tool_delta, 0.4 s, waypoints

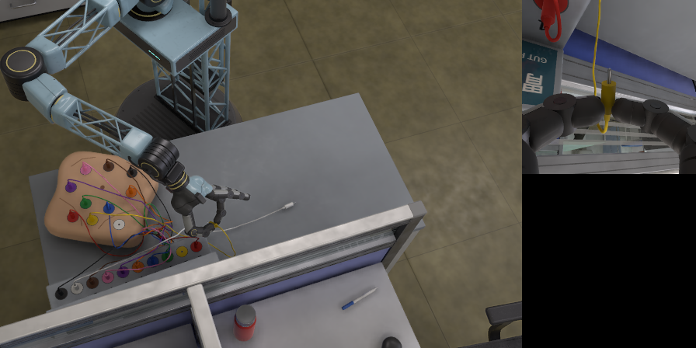R -31 1604 701, 54 78 -32, 61 -9 79, 5, tips 0 -16 158, 30 115 164, 0 13 161, -30 115 165. Base. Camera 1811, 5 88 48, 100 -6 0

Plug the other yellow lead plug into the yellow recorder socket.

R511445487476491473495t500503499m500495497r500500500 B500500500
